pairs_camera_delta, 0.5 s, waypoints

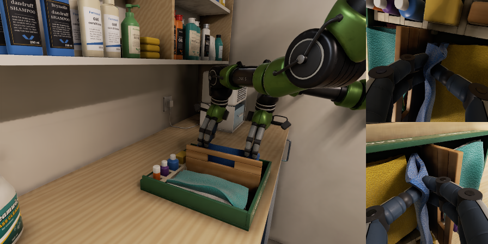R 214 100 680, -33 94 -12, -39 -25 -89, 0, tips 0 -14 145, 12 2 146, -12 4 147. L 75 75 755, -36 93 -9, 37 24 90, 0, tips 0 11 144, 12 -6 147, -12 -6 145. Base. Camera 386, 2 -96 -27

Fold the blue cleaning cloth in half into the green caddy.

R: position x=+10 y=+7 z=+22 rotation rx=-0.1 ry=+0.0 rz=+0.0 thumb thumb_x=+0 thumb_y=+12 thumb_z=-5 index index_x=+0 index_y=-8 index_z=-4 middle middle_x=+0 middle_y=-11 middle_z=-5 | L: position x=+11 y=+7 z=+22 rotation rx=+1.0 ry=-0.4 rz=+1.3 thumb thumb_x=+0 thumb_y=-11 thumb_z=-5 index index_x=+0 index_y=+11 index_z=-5 middle middle_x=+0 middle_y=+6 middle_z=-3
